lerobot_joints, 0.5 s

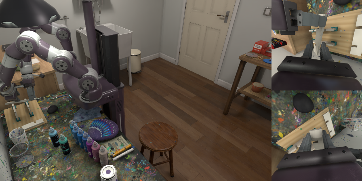R joints 7 0 44 116 62 29 -51, 348 -128 125, 13 41 -90, 21 88 43, 39. L joints -22 42 -5 106 59 45 -41, 424 -106 170, -12 -61 -78, 24 75 -62, 28. Torso joints 648. Base. Camera 324 1054 829, -46 -69 -56, -83 55 0
{"right_j1.pos": 6.8, "right_j2.pos": 0.4, "right_j3.pos": 43.7, "right_j4.pos": 116.3, "right_j5.pos": 62.0, "right_j6.pos": 28.7, "right_j7.pos": -50.7, "right_grip.pos": 42, "left_j1.pos": -22.1, "left_j2.pos": 42.3, "left_j3.pos": -4.6, "left_j4.pos": 106.0, "left_j5.pos": 59.1, "left_j6.pos": 45.3, "left_j7.pos": -40.7, "left_grip.pos": 30, "t1.pos": 648.3, "forward.pos": 0.0, "left.pos": 0.0, "turn_left.pos": 0.0}

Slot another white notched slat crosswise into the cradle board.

{"right_j1.pos": 29.2, "right_j2.pos": 4.4, "right_j3.pos": 49.5, "right_j4.pos": 111.0, "right_j5.pos": 64.8, "right_j6.pos": 47.1, "right_j7.pos": -63.1, "right_grip.pos": 33, "left_j1.pos": -24.8, "left_j2.pos": 44.2, "left_j3.pos": -2.5, "left_j4.pos": 105.1, "left_j5.pos": 71.2, "left_j6.pos": 47.1, "left_j7.pos": -49.2, "left_grip.pos": 30, "t1.pos": 648.4, "forward.pos": 0.0, "left.pos": 0.0, "turn_left.pos": 0.0}
